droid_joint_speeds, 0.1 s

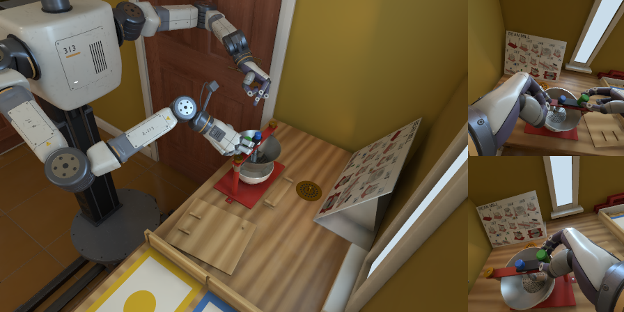R joints 63 10 -71 92 18 -65 118, 629 144 1064, 26 72 -64, 94 -35 -1, 20, tips 15 29 124, 24 64 126, 6 64 125, -10 42 57, -22 41 52. L joints 57 78 -57 117 63 -41 84, 573 282 1115, 28 -65 -71, -92 -38 -2, 0, tips 21 -44 80, 18 -48 125, 6 -44 74, -10 -40 66, -22 -39 60. Torso joints 759. Base. Camera 960 -500 1686, -36 63 -69, 83 55 8

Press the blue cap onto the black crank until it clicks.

[-0.02, 0.01, 0.00, 0.00, -0.01, 0.02, 0.00, 0.95, 0.000, 0.000, 0.000, 0.000, 0.000, 0.000, 0.000, 0.000, 0.000, -0.009, 0.010, -0.011, -0.003, 0.009, -0.007, 0.00, 0.00, 0.00, 0.00, 0.00, 0.00, 0.00, 1.00, 0.000, 0.000, 0.000, 0.000, 0.000, 0.000, 0.000, 0.000, 0.000, 0.000, 0.000, 0.000, 0.000, 0.000, 0.000, 0.000, 0.000, 0.000, 0.00]
